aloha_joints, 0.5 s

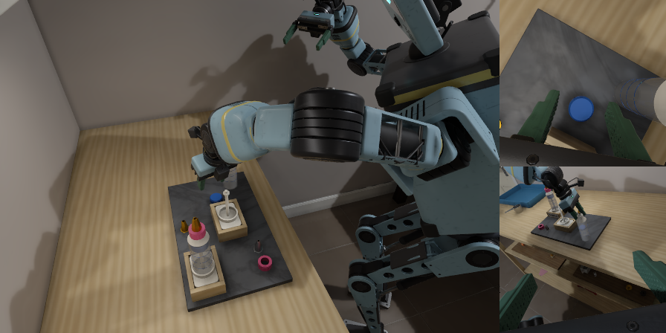R joints 90 46 -20 115 -72 79 -14, 472 -158 328, 19 88 -44, 98 -22 -1, 110. L joints -17 133 27 102 -64 38 -1, 570 320 83, 31 -20 -93, -55 -83 -1, 53. Torso joints 368. Camera 211 879 662, 31 -71 -63, -92 -39 -1
[-0.298, 2.328, 0.480, 1.784, -1.125, 0.664, -0.020, 0.48, 1.570, 0.795, -0.352, 1.999, -1.253, 1.383, -0.242, 1.00, 0.368]

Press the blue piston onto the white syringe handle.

[-0.329, 2.352, 0.499, 1.752, -1.090, 0.747, -0.100, 0.51, 1.570, 0.795, -0.352, 1.997, -1.253, 1.384, -0.243, 1.00, 0.368]
